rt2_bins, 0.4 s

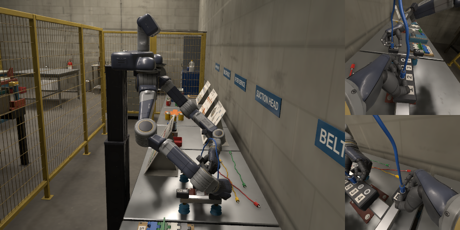R 417 -436 955, -12 64 -76, 96 27 7, 18, tips 18 24 106, 18 69 107, 6 45 69, -10 41 60, -22 40 54. L 352 -272 965, -64 -28 -72, -35 94 -5, 18, tips 18 -24 106, 18 -70 108, 7 -43 70, -10 -41 61, -22 -40 55. Base. Camera 264 -1590 1569, -4 97 -23, 100 5 2

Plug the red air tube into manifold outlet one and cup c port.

0 132 115 151 128 128 128 206 128 128 128 127 129 128 128 127 130 128 128 130 128 128 130 142 134 151 129 127 129 208 127 128 128 127 128 128 128 128 129 128 128 129 129 130 131 128 128 128
